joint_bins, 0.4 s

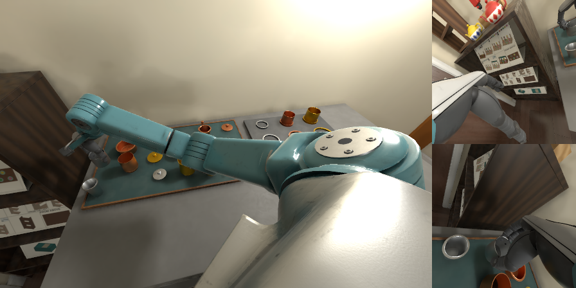R joints 62 8 -34 72 20 -80 22, 665 -109 908, 0 0 -100, 99 14 0, 40, tips 15 18 124, 21 73 125, 4 73 125. L joints 117 61 -103 120 66 -70 64, 516 257 1015, 0 0 -100, -100 0 0, 96, tips 15 12 123, 21 -106 124, 4 -106 125. Torso joints 271. Base. Head -52 45. Camera 133 -64 1329, 44 -55 -71, -79 -62 0

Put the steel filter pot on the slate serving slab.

108 166 143 191 137 95 143 67 128 128 128 128 128 128 128 128 128 128 128 128 128 128 129 128 255 128 128 128 128 128 128 128 128 128 128 128 128 128 128 128
